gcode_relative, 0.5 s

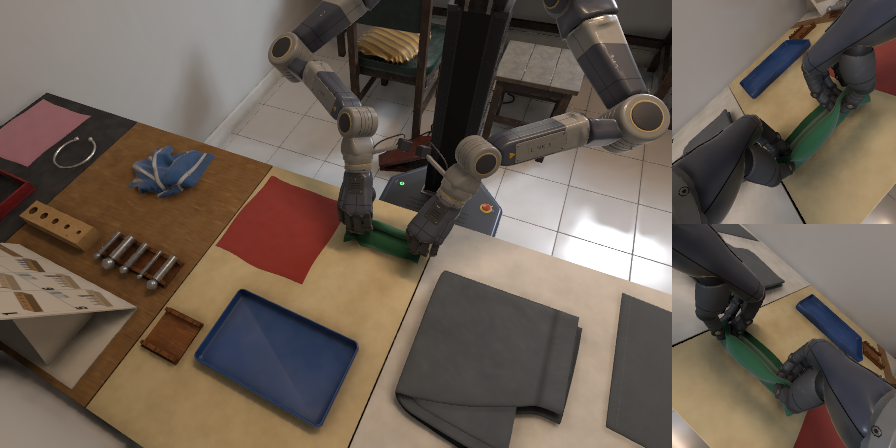R 559 -48 31, 1 11 -99, 97 25 3, 1, tips 16 37 122, 21 53 124, 4 54 124, -13 57 121, -27 53 109. L 563 71 29, 0 -11 -99, -95 30 -3, 1, tips 15 -35 125, 21 -51 126, 4 -50 126, -13 -47 122, -27 -49 109. Base. Camera 1055 191 800, -49 -33 -81, -44 89 -9

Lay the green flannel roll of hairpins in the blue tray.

T1 G91 G1 X-0.5 Y-0.4 Z23.9 A0.0 B0.0 C0.0 S0.0
T1 M100 (thumb) -0.3 1.2 0.5
T1 M100 (index) 0.3 -2.5 0.3
T1 M100 (middle) -0.1 -2.9 -0.5
T1 M100 (little) -0.6 -2.5 0.1
T2 G91 G1 X0.0 Y0.3 Z20.6 A0.0 B0.0 C0.0 S0.0
T2 M100 (thumb) 2.2 -21.9 -7.8
T2 M100 (index) -0.5 11.7 -5.0
T2 M100 (middle) -0.1 3.5 -2.4
